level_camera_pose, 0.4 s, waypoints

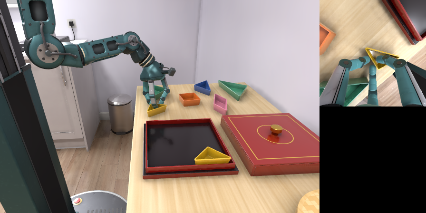R -17 352 706, 11 97 -22, -93 2 -37, 19, tips 0 -17 152, 17 10 152, -14 8 153. Base. Camera 1239, 0 46 89, 100 1 0
R496588427511597478407502463019t500500500i500500500m500500500 B500500500

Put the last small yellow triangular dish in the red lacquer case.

R496588427511597478407502463004t500508500i494497500m508495500
